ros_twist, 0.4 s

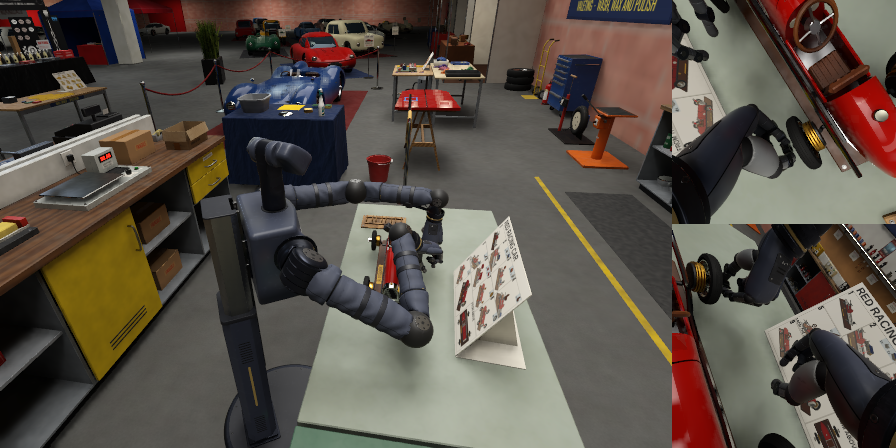R 545 -115 104, 17 -7 -98, 98 14 16, 12, tips 15 28 124, 15 66 125, 6 43 74, -10 40 66, -22 39 60. L 636 60 76, 23 57 -79, 40 69 61, 4, tips 15 -32 124, 16 -58 126, 7 -44 64, -10 -43 57, -22 -41 52. Base. Camera -116 -1008 892, 29 82 -49, 94 -35 -3

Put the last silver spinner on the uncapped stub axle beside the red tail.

right_twist: {linear: {x: 0.000, y: 0.000, z: 0.000}, angular: {x: 0.00, y: 0.00, z: 0.00}}
right_gripper: {position: 0.012}
right_thumb: {thumb_x: 0.000, thumb_y: 0.000, thumb_z: 0.000}
right_index: {index_x: 0.000, index_y: 0.000, index_z: 0.000}
right_middle: {middle_x: 0.000, middle_y: 0.000, middle_z: 0.000}
right_ring: {ring_x: 0.000, ring_y: 0.000, ring_z: 0.000}
right_little: {little_x: 0.000, little_y: 0.000, little_z: 0.000}
left_twist: {linear: {x: -0.015, y: 0.007, z: -0.002}, angular: {x: -0.01, y: -0.02, z: 0.01}}
left_gripper: {position: 0.001}
left_thumb: {thumb_x: 0.000, thumb_y: 0.000, thumb_z: 0.000}
left_index: {index_x: 0.000, index_y: 0.000, index_z: 0.000}
left_middle: {middle_x: 0.000, middle_y: 0.000, middle_z: 0.000}
left_ring: {ring_x: 0.000, ring_y: 0.000, ring_z: 0.000}
left_little: {little_x: 0.000, little_y: 0.000, little_z: 0.000}
cmd_vel: {linear: {x: 0.000, y: 0.000}, angular: {z: 0.000}}
